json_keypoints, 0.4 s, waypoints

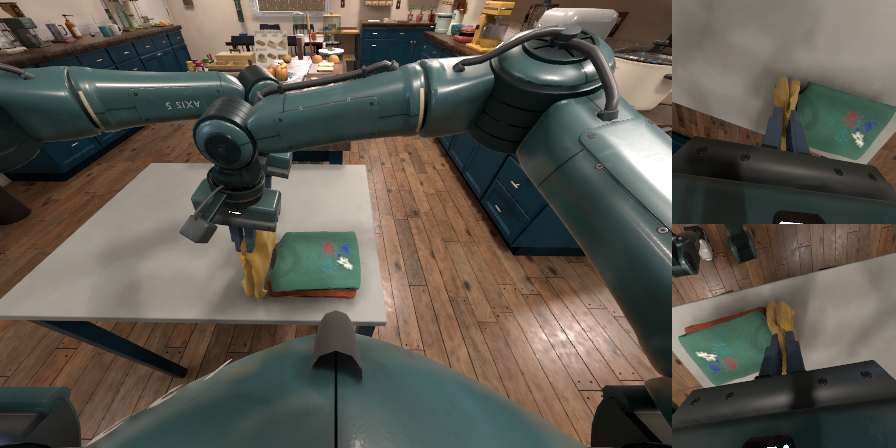R 361 162 985, 2 22 -98, -1 98 22, 7. L 500 164 986, 0 23 -97, 0 -97 -23, 8. Base. Head 0 46. Camera 110 0 1299, 69 0 -72, 0 -100 0
{"right": {"points": [358.7, 136.1, 1101.7, 361.5, 149.2, 981.7, 361.3, 175.6, 987.6]}, "left": {"points": [499.2, 136.6, 1102.6, 499.5, 150.8, 982.7, 499.6, 177.7, 989.0]}, "base": [0.0, 0.0, 0.000], "head": [0.000, 0.804]}

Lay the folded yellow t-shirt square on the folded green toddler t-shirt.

{"right": {"points": [360.0, -29.3, 1003.4, 361.7, 17.8, 892.4, 361.2, 39.0, 904.0]}, "left": {"points": [500.7, -27.8, 1005.6, 501.5, 18.9, 894.3, 501.6, 42.3, 907.3]}, "base": [0.0, 0.1, 0.000], "head": [-0.002, 0.803]}
